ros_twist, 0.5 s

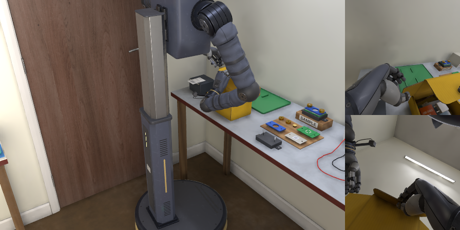R 324 42 207, 93 37 -5, 5 1 100, 0, tips 15 37 125, 20 52 126, 3 53 125, -13 52 123, -28 51 110. L 367 220 199, 9 -70 -71, -99 -12 -1, 30, tips 15 -24 125, 21 -70 126, 4 -70 125, -12 -70 122, -27 -72 109. Base. Camera -637 -1386 911, 35 80 -48, 91 -42 -4

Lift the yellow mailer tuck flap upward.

right_twist: {linear: {x: 0.003, y: 0.000, z: -0.040}, angular: {x: 0.00, y: -0.01, z: -0.01}}
right_gripper: {position: 0.019}
right_thumb: {thumb_x: 0.000, thumb_y: -0.024, thumb_z: -0.001}
right_index: {index_x: 0.000, index_y: 0.031, index_z: 0.000}
right_middle: {middle_x: 0.000, middle_y: 0.021, middle_z: -0.002}
right_ring: {ring_x: -0.001, ring_y: 0.029, ring_z: -0.002}
right_little: {little_x: 0.001, little_y: 0.022, little_z: 0.000}
left_twist: {linear: {x: 0.000, y: 0.000, z: 0.000}, angular: {x: 0.00, y: 0.00, z: 0.00}}
left_gripper: {position: 0.030}
left_thumb: {thumb_x: 0.000, thumb_y: 0.000, thumb_z: 0.000}
left_index: {index_x: 0.000, index_y: 0.000, index_z: 0.000}
left_middle: {middle_x: 0.000, middle_y: 0.000, middle_z: 0.000}
left_ring: {ring_x: 0.000, ring_y: 0.000, ring_z: 0.000}
left_little: {little_x: 0.000, little_y: 0.000, little_z: 0.000}
cmd_vel: {linear: {x: 0.000, y: 0.000}, angular: {z: 0.000}}
